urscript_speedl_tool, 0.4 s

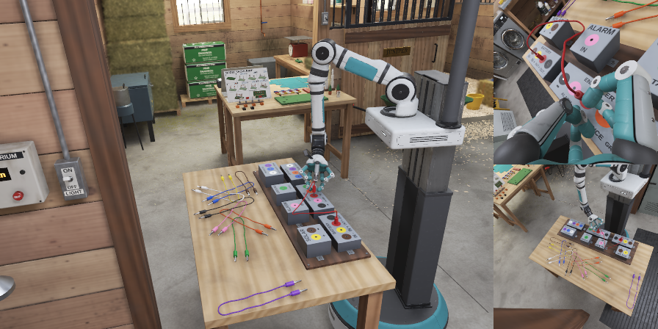R 265 795 1456, -19 57 -80, 5 82 57, 46, tips 0 28 100, 26 -8 108, 20 27 147, -18 25 146, -26 -9 108. Base. Camera 891, -2 42 91, 100 5 0

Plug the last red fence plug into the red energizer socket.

speedl(in_tool([0.002, -0.022, -0.017, -0.25, -0.08, -0.11]), a=5)
rq_move(176)
set_thumb([0.000, 0.000, 0.000])
set_index([0.000, 0.000, 0.000])
set_middle([0.000, 0.000, 0.000])
set_ring([0.000, 0.000, 0.000])
set_little([0.000, 0.000, 0.000])
set_base([0.000, 0.000, 0.000])
